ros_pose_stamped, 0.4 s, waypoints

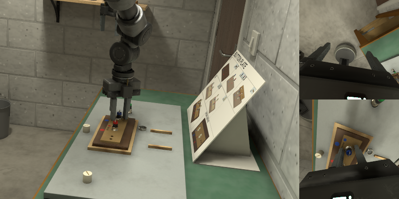R 329 -496 58, 0 0 -100, 98 -19 0, 33. L 651 54 220, 0 0 -100, 0 -100 0, 110. Base. Camera -313 -1330 498, 64 69 -34, 76 -64 11
right_pose: {position: {x: 0.3287, y: -0.4960, z: 0.0579}, orientation: {x: -0.771, y: -0.637, z: 0.001, w: 0.002}}
right_gripper: {position: 0.0333}
left_pose: {position: {x: 0.6511, y: 0.0535, z: 0.2204}, orientation: {x: -1.000, y: 0.000, z: 0.000, w: 0.000}}
left_gripper: {position: 0.1100}
base: {forward: 0.0000, left: 0.0000, turn_left: 0.000}

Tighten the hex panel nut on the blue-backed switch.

right_pose: {position: {x: 0.3278, y: -0.4956, z: 0.0576}, orientation: {x: -0.407, y: -0.913, z: 0.001, w: 0.002}}
left_pose: {position: {x: 0.6512, y: 0.0538, z: 0.2200}, orientation: {x: -1.000, y: 0.000, z: 0.000, w: 0.000}}
base: {forward: 0.0001, left: 0.0000, turn_left: 0.001}
